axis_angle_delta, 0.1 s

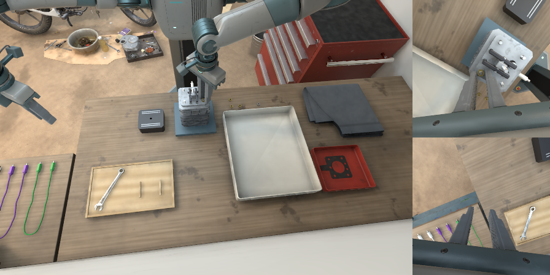R 559 -510 227, 0 0 -100, 52 85 0, 33. L 504 21 185, 0 0 -100, -78 -63 0, 18. Base. Camera 973 -44 813, -43 7 -90, 12 99 2

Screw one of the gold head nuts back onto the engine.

right position: 0.0 0.0 0.0
left position: -0.2 -0.2 0.0; rotation: 0.01 0.00 1.00 18.9
base: 0.0 0.0 0.0
